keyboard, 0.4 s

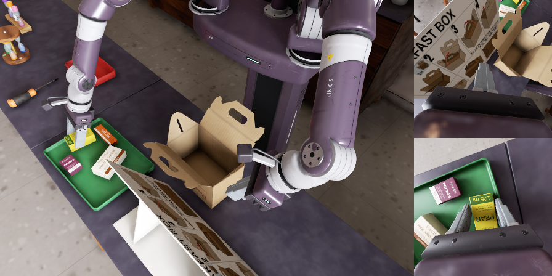R -413 810 687, -29 93 -21, -59 0 81, 55. L 66 574 345, -55 81 21, 34 -1 94, 0. Base. Camera 1624, 1 76 65, 100 -2 0

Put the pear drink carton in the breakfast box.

R> x6
